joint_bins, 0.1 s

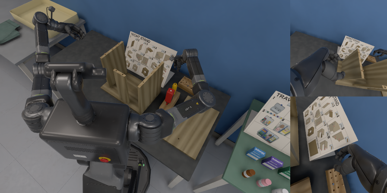R joints 68 51 -57 71 73 -64 -4, 609 -373 199, -6 -1 -100, 95 29 -6, 18, tips 15 31 124, 24 63 126, 6 63 125, -10 40 66, -21 39 59. L joints 77 27 -10 46 71 -100 20, 619 268 397, -29 -76 -58, -95 17 25, 44, tips 15 -17 124, 21 -77 126, 4 -76 125, -13 -77 122, -28 -79 109. Torso joints 288. Base. Camera -237 -235 1050, 56 6 -83, 11 -99 0

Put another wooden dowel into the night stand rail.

122 128 131 116 135 136 110 48 128 128 128 128 128 128 128 128 128 128 128 128 128 128 128 128 128 128 128 128 128 128 118 128 128 128 128 128 128 128 128 128 128 128 128 128 128 128 128 128 128 128
